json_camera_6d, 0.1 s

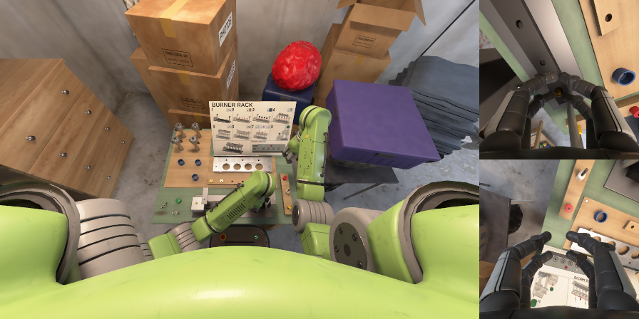R 246 -12 744, 0 47 88, -94 31 -16, 22, tips 19 -19 146, 18 19 147, -18 19 147, -18 -19 146. L 72 197 743, 0 47 89, 48 -78 41, 0, tips 18 7 145, 18 -9 145, -18 -14 146, -18 13 145. Base. Head 0 62. Camera 806, 0 -47 -88
{"right": {"position": [0.246, -0.012, 0.744], "rotation": [0.347, 0.827, -0.442, -0.938, 0.306, -0.164], "gripper": 0.022, "thumb": [0.019, -0.019, 0.146], "index": [0.018, 0.019, 0.147], "middle": [-0.018, 0.019, 0.147], "ring": [-0.018, -0.019, 0.146]}, "left": {"position": [0.072, 0.197, 0.743], "rotation": [-0.879, -0.421, 0.223, 0.476, -0.779, 0.409], "gripper": 0.000, "thumb": [0.018, 0.007, 0.145], "index": [0.018, -0.009, 0.145], "middle": [-0.018, -0.014, 0.146], "ring": [-0.018, 0.013, 0.145]}, "base": [0.000, 0.000, 0.000], "head": [-0.002, 1.083]}

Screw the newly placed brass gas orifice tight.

{"right": {"position": [0.246, -0.012, 0.744], "rotation": [0.347, 0.827, -0.442, -0.938, 0.306, -0.163], "gripper": 0.022, "thumb": [0.019, -0.018, 0.146], "index": [0.018, 0.019, 0.147], "middle": [-0.018, 0.020, 0.146], "ring": [-0.018, -0.019, 0.146]}, "left": {"position": [0.069, 0.204, 0.740], "rotation": [-0.999, -0.030, 0.015, 0.034, -0.884, 0.466], "gripper": 0.016, "thumb": [0.018, 0.017, 0.146], "index": [0.018, -0.017, 0.146], "middle": [-0.018, -0.019, 0.147], "ring": [-0.018, 0.020, 0.145]}, "base": [0.000, 0.000, 0.000], "head": [-0.002, 1.083]}
